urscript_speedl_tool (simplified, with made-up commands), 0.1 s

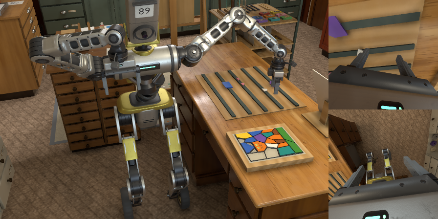R -185 579 1064, 0 100 0, -98 0 -22, 110. L 549 860 1513, 0 100 -1, -12 -1 -99, 77. Base. Camera 931, -3 54 84, 100 5 0

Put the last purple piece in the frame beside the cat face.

right: speedl(in_tool([0.000, 0.000, 0.000, 0.00, 0.00, 0.00]), a=5)
right: rq_move(0)
left: speedl(in_tool([0.082, -0.258, 0.006, -0.01, -0.05, -1.07]), a=5)
left: rq_move(76)
set_base([0.000, 0.000, 0.00])
